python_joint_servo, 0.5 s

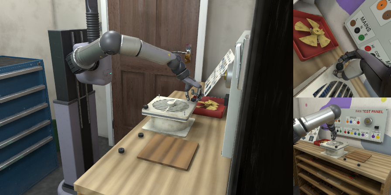R joints 117 25 55 89 -95 -44 56, 595 -20 108, -1 0 -100, 97 23 -1, 27, tips 13 20 104, 20 59 105, 5 59 105, -9 35 52. Torso joints 697. Base. Camera 777 -1035 463, -36 87 -33, 92 38 0
arm.servo_j([2.049, 0.435, 0.954, 1.557, -1.661, -0.767, 0.983])
arm.gripper.move(0.027)
arm.move_thumb(0.013, 0.020, 0.104)
arm.move_index(0.020, 0.059, 0.105)
arm.move_middle(0.005, 0.059, 0.105)
arm.move_ring(-0.009, 0.035, 0.052)
torso.move(0.697)
base.move(0.000, 0.000, 0.000)

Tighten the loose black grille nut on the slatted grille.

arm.servo_j([1.738, 0.520, 1.343, 1.219, -1.030, -0.937, -0.624])
arm.move_thumb(0.012, 0.019, 0.104)
arm.move_index(0.020, 0.060, 0.105)
arm.move_ring(-0.009, 0.034, 0.055)
torso.move(0.696)
